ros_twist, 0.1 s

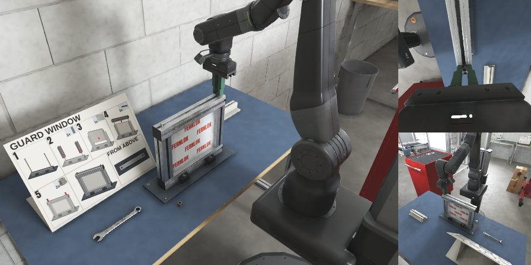R 481 -76 1048, 0 0 -100, 100 -3 0, 12. Base. Camera -149 688 1608, 55 -58 -60, -72 -69 1

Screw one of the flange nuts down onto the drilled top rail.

twist: {linear: {x: 0.001, y: 0.000, z: 0.000}, angular: {x: -0.04, y: 0.05, z: -2.04}}
gripper: {position: 0.000}
cmd_vel: {linear: {x: 0.000, y: 0.000}, angular: {z: 0.00}}
